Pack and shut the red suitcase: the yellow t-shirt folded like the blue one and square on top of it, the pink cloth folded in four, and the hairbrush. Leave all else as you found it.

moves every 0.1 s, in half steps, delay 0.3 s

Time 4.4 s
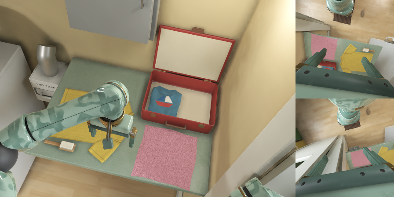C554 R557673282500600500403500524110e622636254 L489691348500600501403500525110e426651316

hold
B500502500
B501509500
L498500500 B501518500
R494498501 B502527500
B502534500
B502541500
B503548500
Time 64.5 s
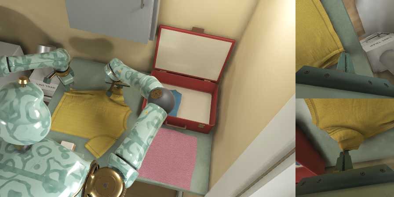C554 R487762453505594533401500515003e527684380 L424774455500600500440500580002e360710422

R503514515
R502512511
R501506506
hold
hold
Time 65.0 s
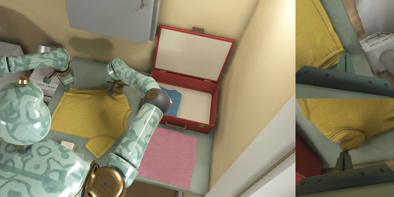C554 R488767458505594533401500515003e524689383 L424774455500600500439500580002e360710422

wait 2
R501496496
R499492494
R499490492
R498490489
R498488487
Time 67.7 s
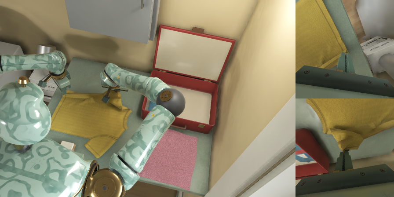C554 R485751440505592539401499515003e533675373 L422768445500600500439500580002e355705421

R497518471506500499500 L496520467
R497526473506500499500 L495522471
R497530473506500499500 L496520475
R495528473506500499500 L498512487
R497526473504500499500 L499504496
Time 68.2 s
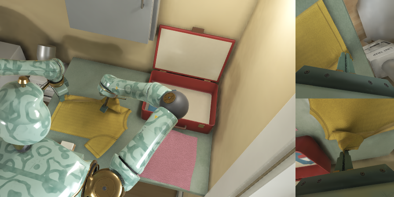C554 R484754432506590544401500515003e536675371 L421772437500600500439500580002e352707421

R497524473504500499500
R496524475504500499500
R496524475
R496522477502498498500
R498520477504498499500
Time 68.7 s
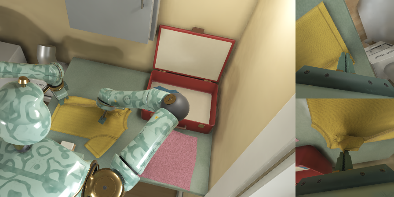C554 R483762426507587548401500515003e537678371 L421775435500600500439500580002e351708420

R498518479
R498516479502500500500
R495514481502500500500
R497514481
R497512481502500498500
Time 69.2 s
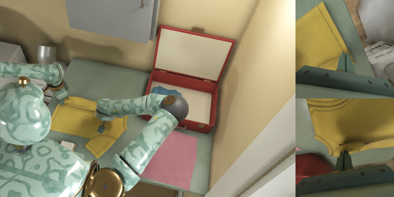C554 R482767420507586551401500515003e537681372 L421775435500600500439500580002e351708420

R497512481
R499510484502500500500
R499508486502500500500
R498508487
R498508487
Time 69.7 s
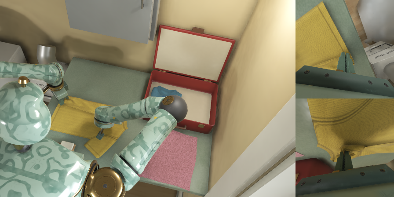C554 R482771415508585552401500515003e537684373 L421775435500600500439500580002e351708420

R500506490
R500504490502500498500
R499504492
R499502496
hold
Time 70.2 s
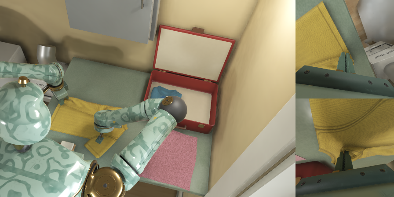C554 R481773413508584553401500515003e537686374 L421775435500600500439500580002e351708420

hold
L494502499
L490502500
hold
R500500498500500500510 L498500500500500500510
R500500498500500500506 L500500500500500500507
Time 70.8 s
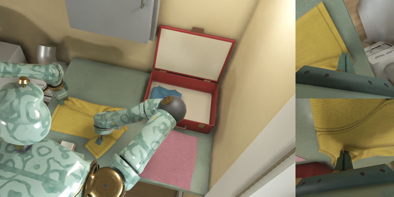C554 R481773412508584554401500515003e536686374 L420775435500600500440500580002e350708420

hold
hold
hold
hold
hold
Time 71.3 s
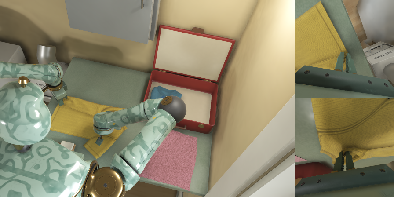C554 R481774412508584554401500515008e536686374 L419775435500600500439500580008e350709420

hold
hold
hold
hold
hold
hold
hold
hold
hold
hold
hold
hold
hold
hold
hold
hold
hold
hold
hold
hold
hold
hold
hold
hold
hold
hold
hold
hold
hold
hold
hold
hold
hold
hold
hold
hold
hold
hold
hold
hold
hold
hold
hold
R500498498500500500508 L500500498500500500508
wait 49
R500500500500500500508 L500498500500500500508
hold
hold
hold
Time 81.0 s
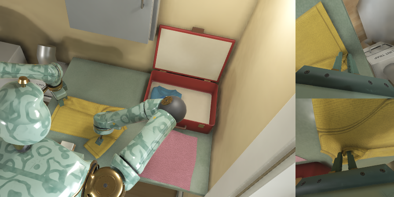C554 R481773412508584554401500515016e537686374 L419775435500600499439501580016e350709420

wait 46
R498498498
R499494496498500500500 L498492500
R499488494496500501503 L496486499
R497482491496500501503 L496480497
R496480489494500501500 L497478495500500500503
R496476489492500501500 L496474497
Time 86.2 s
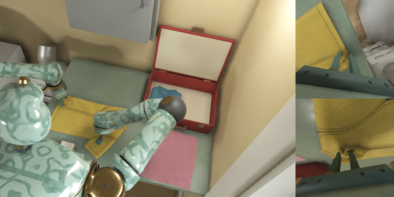C554 R481773411508585553401500515025e536686374 L419774436500600500439501580024e350708420

R496472487491500503500 L496470497
R497470485489500502500 L497466493
R497468485487500502500 L497464491
R495466485484502501500 L498464489
R493466482481502503500 L498464487
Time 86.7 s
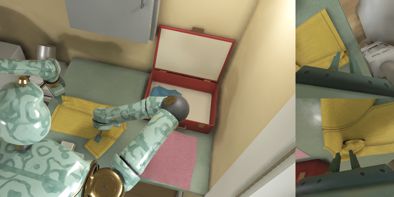C554 R480767409507588547401500515027e538681372 L418768435500600500439501580027e348705420

R493464484481500503500 L499462484
R493462484481500503500 L502460480
R493462484481500503500 L500460478
R491464484481500503503 L500462476500500502503
R491466484481500505500 L501464474
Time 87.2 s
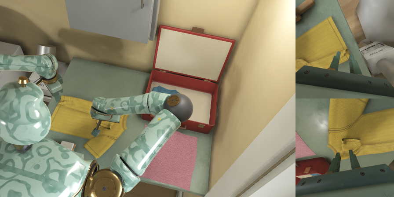C554 R479758405505594533401500515027e539674368 L418758432500600500439501580027e347698420

R490466486481500503500 L501466470
R490468486483500503500 L501468470
R490470488483500503500 L501470470
R494472489486500501500 L501472470
R494474491486500501500 L503476470
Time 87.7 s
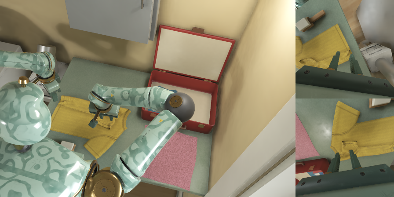C554 R477749401502599517401500515030e539669366 L418748425500600500439500580030e346691419

R494478491487500502500 L503480474
R493482493489500502500 L502482476
R495486495492500501500 L502486480
R495488495494500501500 L503488484
L501494492
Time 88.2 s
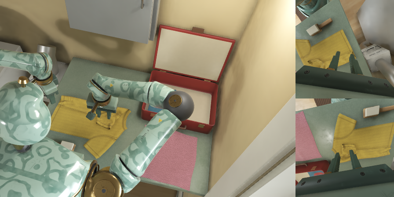C554 R475742398500600504401500515030e538667365 L419742418500600500439500580030e347685418

hold
L498500498
hold
hold
R499502494 L500504498
R498506487498498500500 L499510496e497518504
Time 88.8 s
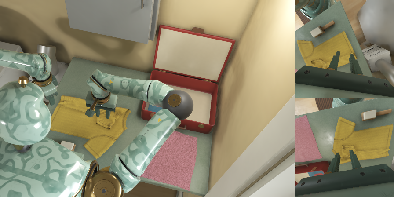C554 R474740398500600500401500515030e537666365 L419740415500600499439500580030e347683418

R498512479498496500500 L495518493500502500500e493522503
R494516475498496500500 L495522491
R495518471498496500500 L494524489500502500500
R493522468498494500497 L494528489500502500500
R493528468498492502500 L492532488500504500500
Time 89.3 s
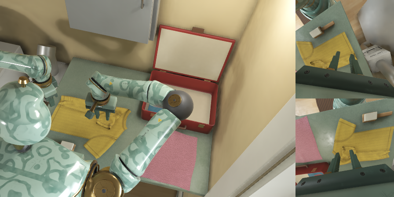C554 R474741395500600499401500513030e537667365 L419742414500600499440500580030e347686418

R494532464496492501500 L492536486500504500497
R493534462496494499500 L492538486
R492536464496494499500 L492540486500502500500
R492540466496492501500 L490540486500504498500
R492542466496492501500 L491538484
